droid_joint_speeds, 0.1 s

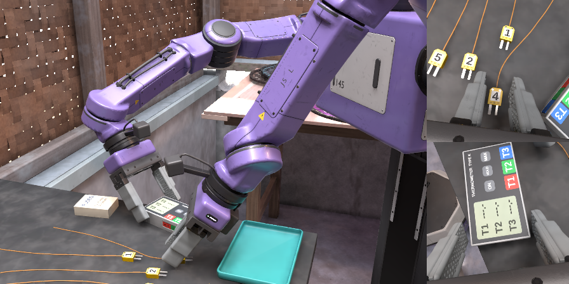R joints 92 0 55 39 6 -92 103, 568 35 21, -36 50 -79, 81 59 0, 78. L joints 136 12 10 113 10 10 140, 568 186 21, 55 -18 -82, -32 -95 0, 30. Torso joints 671. Camera 684 780 437, -27 -89 -36, -96 30 0

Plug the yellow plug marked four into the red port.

[0.00, 0.00, 0.00, 0.00, 0.00, 0.00, 0.00, 0.45, 0.00, 0.00, 0.00, 0.00, 0.00, 0.00, 0.00, 0.68, 0.000]
